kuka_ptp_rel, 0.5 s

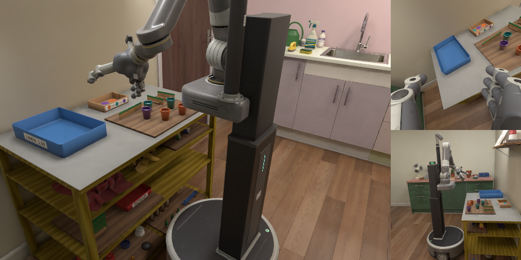R joints -70 8 18 132 -83 74 -130, 294 361 1126, 76 -5 -65, -35 -87 -35, 132, tips 0 -80 177, 30 76 178, 0 76 178, -30 76 178. Torso joints 815. Base. Camera -483 980 1433, 51 -73 -45, -82 -58 2

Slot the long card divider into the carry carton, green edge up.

PTP_REL {A1 3.94, A2 5.79, A3 -3.42, A4 -8.07, A5 7.35, A6 8.43, A7 -1.33}
GRIP(97.8)
SET_thumb({thumb_x 0.0, thumb_y 10.5, thumb_z -0.3})
SET_index({index_x 0.0, index_y -19.0, index_z 0.4})
SET_middle({middle_x 0.0, middle_y -19.0, middle_z 0.4})
SET_ring({ring_x 0.0, ring_y -19.0, ring_z 0.4})
